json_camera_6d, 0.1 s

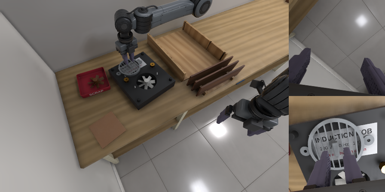R -83 -193 723, 1 52 85, 80 -52 31, 26. L 321 104 479, 1 52 85, 90 36 -23, 94. Base. Camera 628, -1 -52 -85
{"right": {"position": [-0.083, -0.193, 0.723], "rotation": [-0.604, -0.678, 0.420, 0.797, -0.519, 0.308], "gripper": 0.026}, "left": {"position": [0.321, 0.104, 0.479], "rotation": [0.432, -0.773, 0.465, 0.902, 0.364, -0.233], "gripper": 0.094}, "base": [0.000, 0.000, 0.000]}

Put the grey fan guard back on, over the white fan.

{"right": {"position": [-0.083, -0.191, 0.726], "rotation": [-0.605, -0.678, 0.417, 0.796, -0.521, 0.309], "gripper": 0.026}, "left": {"position": [0.321, 0.104, 0.479], "rotation": [0.432, -0.773, 0.465, 0.902, 0.364, -0.233], "gripper": 0.094}, "base": [0.000, 0.000, 0.000]}
